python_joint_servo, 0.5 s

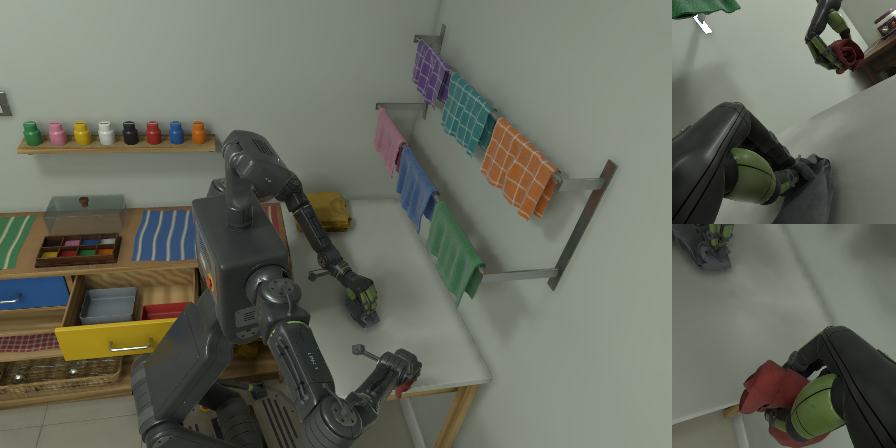R joints 84 96 -111 127 71 -26 2, 354 -325 246, 8 4 -100, 84 54 9, 14, tips 14 26 125, 22 54 126, 4 56 126, -13 49 122, -28 50 109. L joints 69 34 -116 97 68 23 -3, 419 -51 204, 19 -65 -74, -21 71 -68, 0, tips 14 -39 124, 17 -53 126, 3 -50 126, -13 -47 122, -27 -49 110. Torso joints 426. Base. Camera -252 -944 1383, 40 69 -60, 90 -44 10
right.servo_j([1.468, 1.675, -1.943, 2.213, 1.247, -0.456, 0.040])
right.gripper.move(0.014)
right.move_thumb(0.014, 0.026, 0.125)
right.move_index(0.022, 0.054, 0.126)
right.move_middle(0.004, 0.056, 0.126)
right.move_ring(-0.013, 0.049, 0.122)
right.move_little(-0.028, 0.050, 0.109)
left.servo_j([1.208, 0.590, -2.028, 1.687, 1.191, 0.403, -0.059])
left.gripper.move(0.000)
left.move_thumb(0.014, -0.039, 0.124)
left.move_index(0.017, -0.053, 0.126)
left.move_middle(0.003, -0.050, 0.126)
left.move_ring(-0.013, -0.047, 0.122)
left.move_little(-0.027, -0.049, 0.110)
torso.move(0.426)
base.move(0.000, 0.000, 0.000)

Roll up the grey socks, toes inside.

right.gripper.move(0.000)
right.move_thumb(0.015, 0.030, 0.124)
right.move_index(0.021, 0.052, 0.125)
right.move_middle(0.004, 0.054, 0.125)
right.move_ring(-0.012, 0.048, 0.121)
left.servo_j([1.210, 0.591, -2.045, 1.677, 1.166, 0.433, -0.035])
left.move_thumb(0.017, -0.061, 0.116)
left.move_index(0.020, -0.037, 0.120)
left.move_middle(0.004, -0.043, 0.122)
